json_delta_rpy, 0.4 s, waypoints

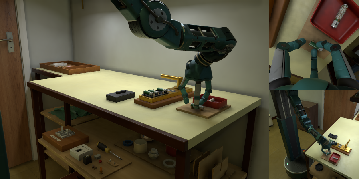R 561 -24 34, 8 8 -99, 16 -99 -7, 30, tips 0 -37 153, 14 8 152, -14 8 152. Base. Camera -121 -524 288, 60 76 -24, 78 -62 0

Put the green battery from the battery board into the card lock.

{"arm": {"position": {"x": 0.5, "y": 0.4, "z": 0.4}, "rotation": {"roll": -0.2, "pitch": 0.7, "yaw": -0.4}, "grip": 0.08, "thumb": {"thumb_x": 0.0, "thumb_y": 0.2, "thumb_z": -0.1}, "index": {"index_x": -15.0, "index_y": -8.5, "index_z": -7.5}, "middle": {"middle_x": 15.5, "middle_y": -9.0, "middle_z": -8.0}}, "base": {"forward": -0.3, "left": 0.0, "turn_left": 0.0}}
